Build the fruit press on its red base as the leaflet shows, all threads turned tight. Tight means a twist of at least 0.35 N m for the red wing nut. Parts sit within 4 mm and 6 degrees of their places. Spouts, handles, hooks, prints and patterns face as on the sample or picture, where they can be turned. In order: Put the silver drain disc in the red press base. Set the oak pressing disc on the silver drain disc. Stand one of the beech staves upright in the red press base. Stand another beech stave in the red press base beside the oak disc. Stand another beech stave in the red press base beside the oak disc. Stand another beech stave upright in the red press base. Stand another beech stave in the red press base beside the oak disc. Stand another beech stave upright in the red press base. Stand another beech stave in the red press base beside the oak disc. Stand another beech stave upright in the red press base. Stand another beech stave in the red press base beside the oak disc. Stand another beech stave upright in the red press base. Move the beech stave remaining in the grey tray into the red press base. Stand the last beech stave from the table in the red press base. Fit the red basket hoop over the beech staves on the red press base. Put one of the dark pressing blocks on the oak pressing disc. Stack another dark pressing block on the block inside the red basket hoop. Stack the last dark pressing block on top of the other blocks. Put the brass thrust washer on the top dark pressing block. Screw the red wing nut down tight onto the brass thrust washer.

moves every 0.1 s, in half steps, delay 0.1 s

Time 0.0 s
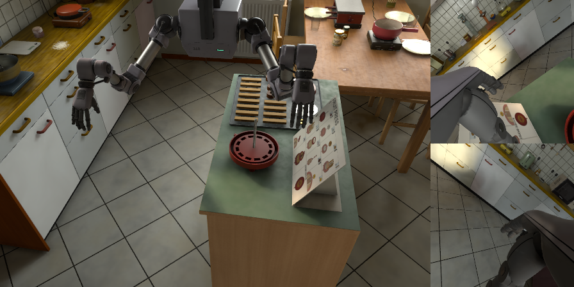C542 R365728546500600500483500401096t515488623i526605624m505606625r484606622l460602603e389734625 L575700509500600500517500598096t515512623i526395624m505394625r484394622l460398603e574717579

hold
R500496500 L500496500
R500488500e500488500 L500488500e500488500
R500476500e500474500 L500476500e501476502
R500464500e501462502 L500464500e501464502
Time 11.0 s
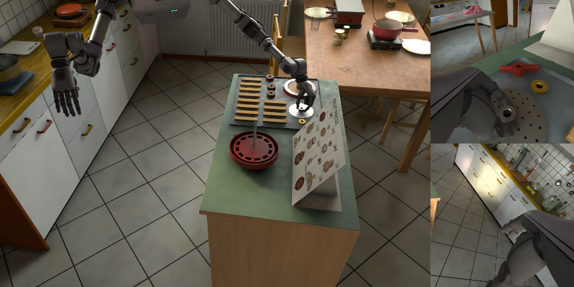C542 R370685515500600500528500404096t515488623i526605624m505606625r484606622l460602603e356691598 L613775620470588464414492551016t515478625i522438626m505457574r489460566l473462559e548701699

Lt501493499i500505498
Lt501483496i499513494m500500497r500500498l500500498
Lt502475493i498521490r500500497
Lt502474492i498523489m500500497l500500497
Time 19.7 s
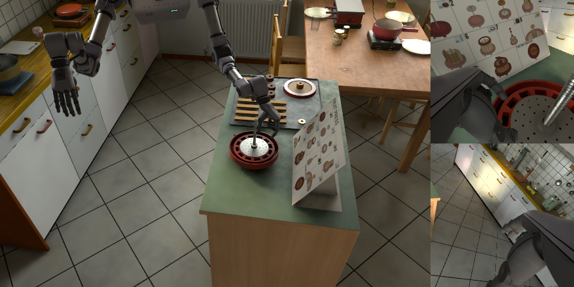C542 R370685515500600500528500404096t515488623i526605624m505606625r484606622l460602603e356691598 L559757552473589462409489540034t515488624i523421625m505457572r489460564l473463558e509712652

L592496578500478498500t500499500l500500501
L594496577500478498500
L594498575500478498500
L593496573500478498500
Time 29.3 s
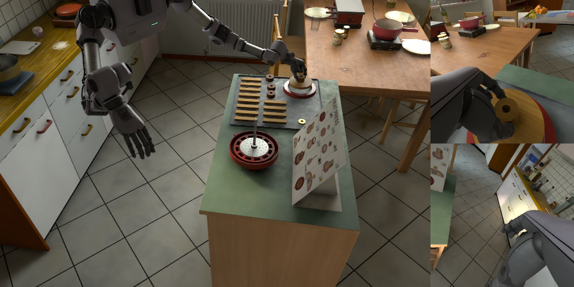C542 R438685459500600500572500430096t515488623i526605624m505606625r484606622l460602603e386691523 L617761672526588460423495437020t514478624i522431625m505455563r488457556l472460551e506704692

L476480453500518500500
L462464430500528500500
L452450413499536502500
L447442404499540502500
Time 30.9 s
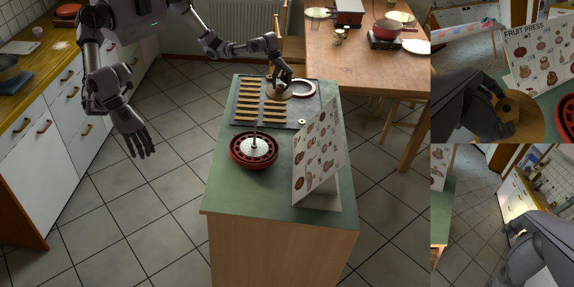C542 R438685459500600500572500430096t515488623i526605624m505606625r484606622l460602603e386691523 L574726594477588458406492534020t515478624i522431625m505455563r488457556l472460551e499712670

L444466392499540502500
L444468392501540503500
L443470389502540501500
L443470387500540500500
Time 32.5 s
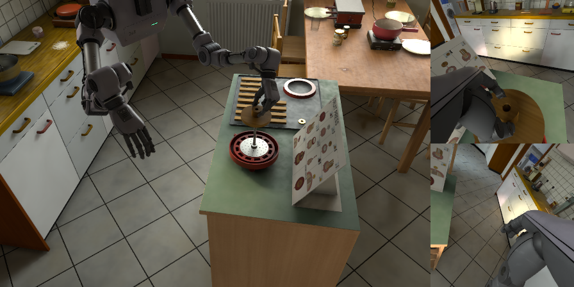C542 R438685459500600500572500430096t515488623i526605624m505606625r484606622l460602603e386691523 L543717539455588485451490587020t515478624i522431626m505455563r488457556l472460551e494692617

L500504504489500500500
L501506503494500500500
L500508500
L502508501
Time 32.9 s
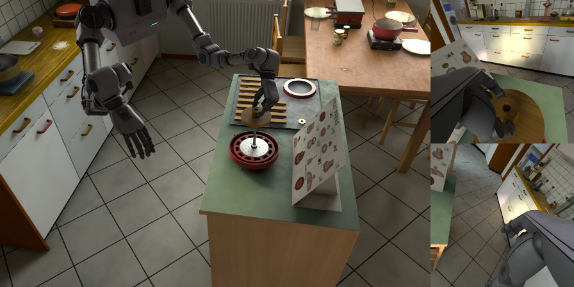C542 R438685459500600500572500430096t515488623i526605624m505606625r484606622l460602603e386691523 L543718539454587479452495587020t515478624i522431626m505455563r488457556l472460551e493695620

L500510500
L500510500
L500508500
L500508500
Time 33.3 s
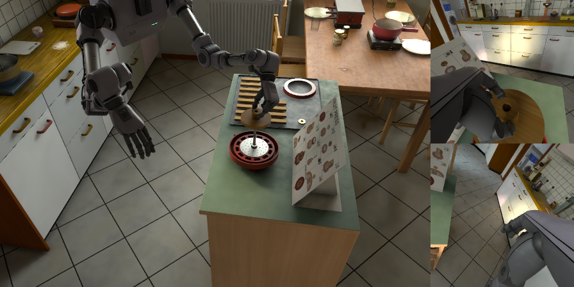C542 R438685459500600500572500430096t515488623i526605624m505606625r484606622l460602603e386691523 L543720539454587479452495587020t515478624i522431626m505455563r488457556l472460551e493696620

hold
hold
hold
hold
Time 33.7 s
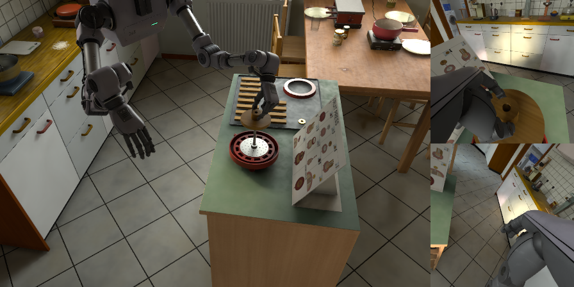C542 R438685459500600500572500430096t515488623i526605624m505606625r484606622l460602603e386691523 L543721539454587479452495587020t515478624i522431626m505455563r488457556l472460551e493696620

hold
L502522501
L502548501
L500572500
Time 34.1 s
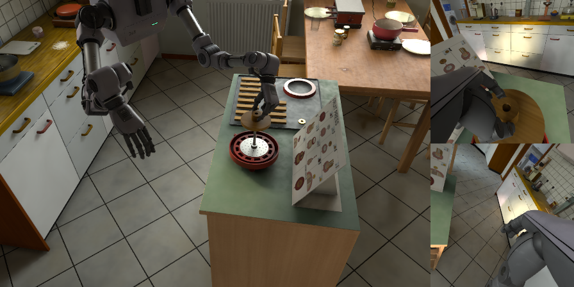C542 R439685459500600500572500430096t515488623i526605624m505606625r484606622l460602603e386691523 L543724539454587479452495587020t515478624i522430626m505455563r488457556l472460551e493697621

L501584498
L500590500
L499590502
L502578501
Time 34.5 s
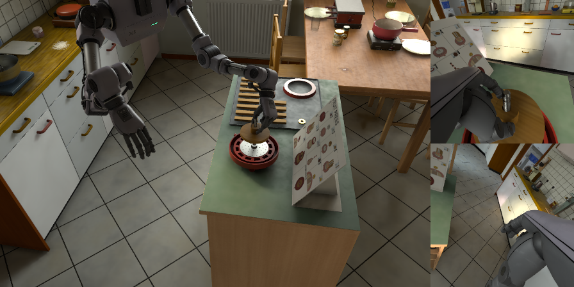C542 R438685459500600500572500430096t515488623i526605624m505606625r484606622l460602603e386691523 L543742539454586480452495587020t515478624i522430626m505455563r488457556l472460551e492698622

L502562501
L502538501
L500524500
hold
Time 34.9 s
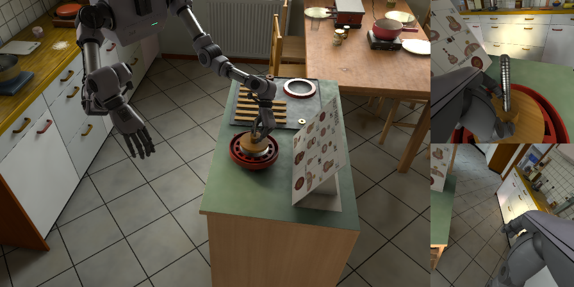C542 R438685459500600500572500430096t515488623i526605624m505606625r484606622l460602603e386691523 L543754539454586479452495587020t515478624i522430626m505455563r488457556l472460551e494697622

hold
hold
hold
L500502500t502488498i499512497
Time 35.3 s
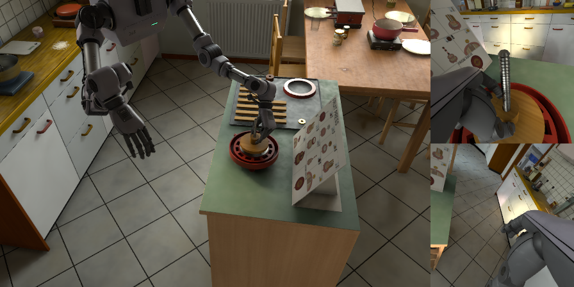C542 R438685459500600500572500430096t515488623i526605624m505606625r484606622l460602603e386691523 L543755539454587479452495587020t515478624i522430626m505455563r488457556l472460551e494697622

Lt501500500i500501500
L502502501t500501500i500499500
hold
L500502500t500500499i500499500
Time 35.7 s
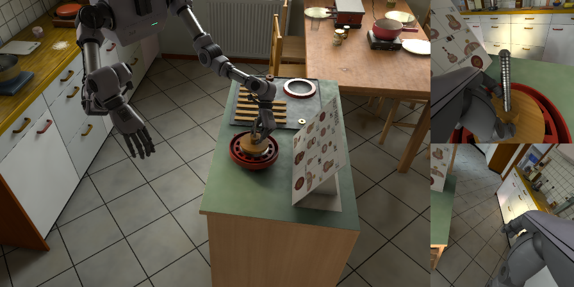C542 R438685459500600500572500430096t515488623i526605624m505606625r484606622l460602603e386691523 L543755539454586479452495587023t515480624i523429626m505455563r488457556l472460551e494697622

L500498500t500501500i500499500
L502486501t500504500i501495500m500500501
L502472501t500507500i501494500m500501505r500502504l500501504
L504466502t500505500m500502507r500501505
L502468501t500502500m500501507r500501505l500501504
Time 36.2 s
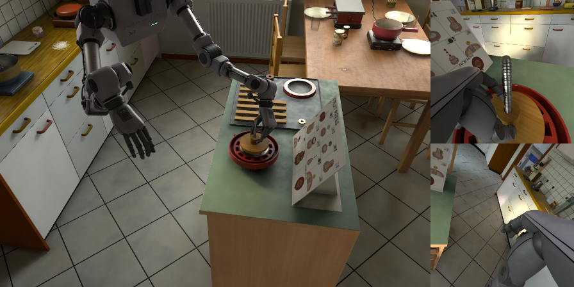C542 R438685459500600500572500430096t515488623i526605624m505606625r484606622l460602603e386691523 L544752539454587479451495587028t515483624i523424626m505456564r488457556l472460551e494697622

L502482501m500500506r500501505l500501504
L500494500t500499500m500499504r500501505l500501504
Lr500501504l500501504
hold
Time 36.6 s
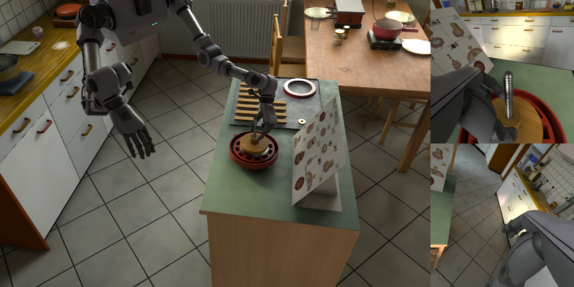C542 R438685459500600500572500430096t515488623i526605624m505606625r484606622l460602603e386691523 L544748539454587479451495587031t515485624i523422626m505457573r489459563l473461557e493698622

L503500503t500498500i500503500m500500501r500501501
L519496521501504498500t500495500i500506500
L537490546502508494500
L551492576503514493500t500496500i500505500
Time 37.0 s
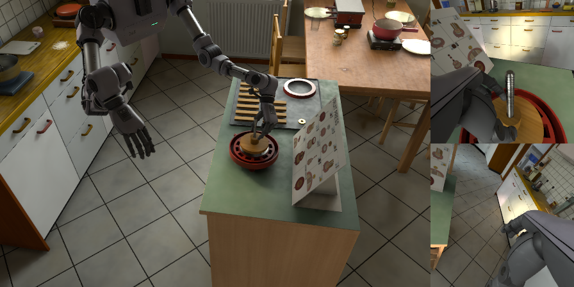C542 R438685459500600500572500430096t515488623i526605624m505606625r484606622l460602603e386691523 L545748541455587480452495588028t515484624i523425626m505456574r489460566l473462559e495698623

L550500602504518491500t500499500i500501500
L532516615504518491500t500495499i499507498m500500499
L508530621504518491500t499500500i500501500m500500501
L489540619504518491500t500499500i500501500m500500501
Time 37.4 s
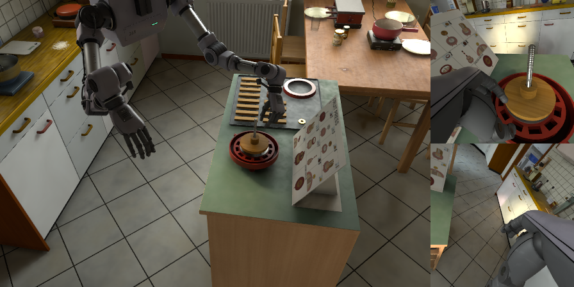C542 R439685459500600500572500430096t515488623i526605624m505606625r484606622l460602603e386691523 L555748561459590487462496593021t515480624i523430626m505456574r489460566l473462559e500702635

L484544621504518491500t500493499i499507499m500500499r500500499l500500499
L485544617504518491500t500499500i500499500m500500499r500500501l500501500
L491544618502520490500
L497542620501520492500t500503501m500500501r500500501
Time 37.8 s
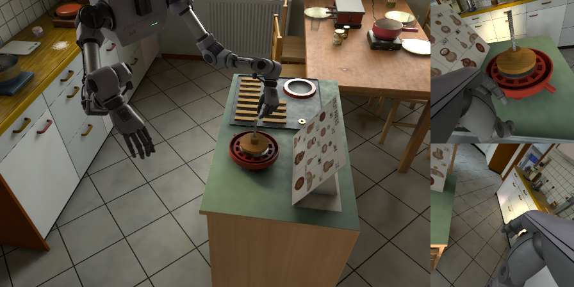C542 R438685459500600500572500430096t515488623i526605624m505606625r484606622l460602603e386691523 L552757587465593495475496597014t515475624i522435625m505456574r489460565l473462559e497712656

L502542624501518492500
L508540621502518490500i500499500
L513540612502518490500
L515534589501514492500
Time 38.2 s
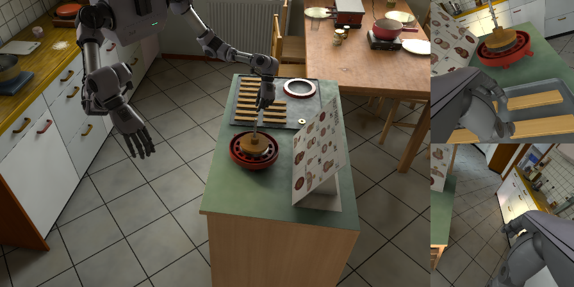C542 R438685459500600500572500430096t515488623i526605624m505606625r484606622l460602603e386691523 L553766613471596500488496599020t515478624i523430625m505456574r489460567l473463559e497713678

L512526564500510496500
L506514533
hold
L500502500501500498500
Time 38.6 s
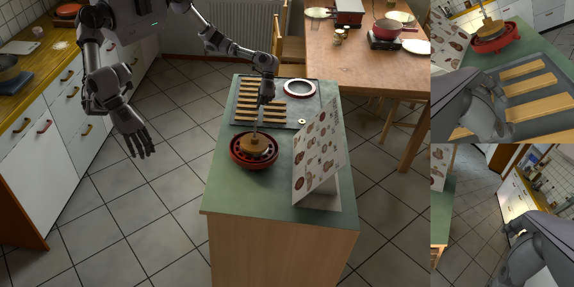C542 R438685459500600500572500430096t515488623i526605624m505606625r484606622l460602603e386691523 L555772627475597502496497600020t515478625i523430625m505456574r489460567l473463559e499710687

hold
L498500499500500500500
L498502499t500497500i500501500
L495518496500502500500t500494500i500504500
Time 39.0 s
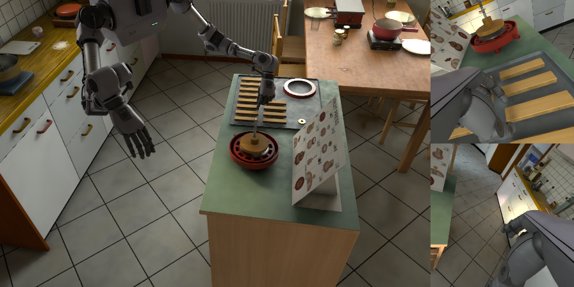C542 R438685459500600500572500430096t515488623i526605624m505606625r484606622l460602603e386691523 L555772627476597502496497600020t515478625i523430625m505456574r489460567l473463559e498710688

L494532493500504500500
L494524493t500495500i500504500
L498510499t500495500i500504500
L499508502i500505500
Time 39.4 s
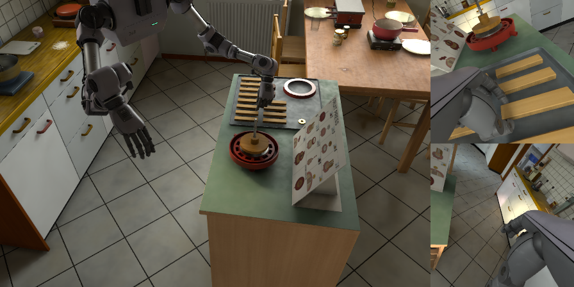C542 R439685459500600500572500430096t515488623i526605624m505606625r484606622l460602603e386691523 L554776626476597503498496600013t515473625i522434626m505456574r489460567l473463559e498711685

L498510499t500498499i500502499
L498512499t499497499i500503499m500500498r500500498l500499499
L497508501t499494499i500504499m500500497r500500497l500499498
L492484503i500503500
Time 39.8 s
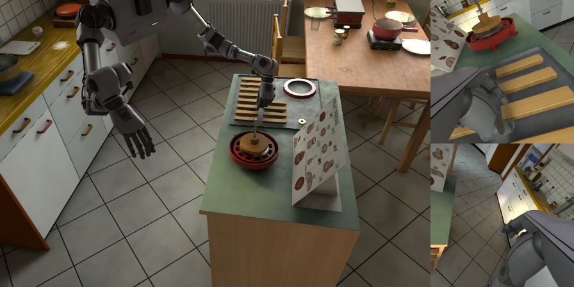C542 R439685459500600500572500430096t515488623i526605624m505606625r484606622l460602603e386691523 L555776626476597503498496600013t516473625i522435625m505456574r489460566l473462559e498711684

L486456503m500500498r500499498
L474428504
L461416505
L440422507
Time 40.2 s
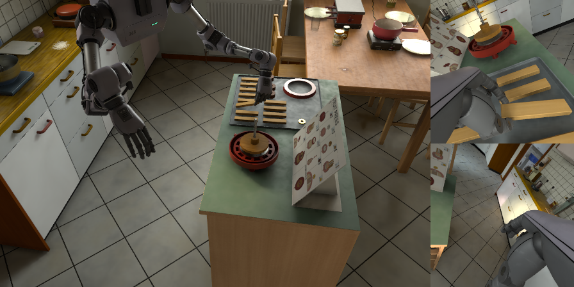C542 R439685459500600500572500430096t515488623i526605624m505606625r484606622l460602603e386691523 L551765627476597503497496600011t514471625i522434626m505456571r489459563l473462557e497711691

L429434509
L417450513
L414464514
L428468511
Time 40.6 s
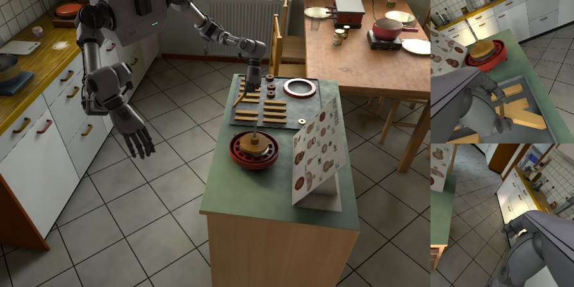C542 R439685459500600500572500430096t515488623i526605624m505606625r484606622l460602603e386691523 L535753629477597503497496600011t514471625i522434626m505456571r489459563l473462557e492706708

L452468506t502497499i500505499m500500499r500500499l500500499
L480480502
hold
L500500500
